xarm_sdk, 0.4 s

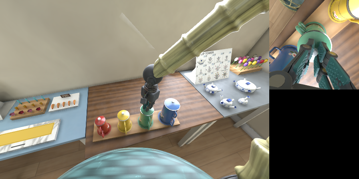R 475 -91 998, 0 0 -100, 77 63 0, 11. Base. Camera 131 -3 1488, 70 -2 -71, -3 -100 0
arm.set_servo_cartesian([475.3, -90.8, 997.9, 179.8, 0.0, 129.4])
arm.set_gripper_position(83)
base.move(0.0, 0.0, 0.0)

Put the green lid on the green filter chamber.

arm.set_servo_cartesian([475.6, -90.1, 997.8, 179.7, 0.0, 129.9])
arm.set_gripper_position(213)
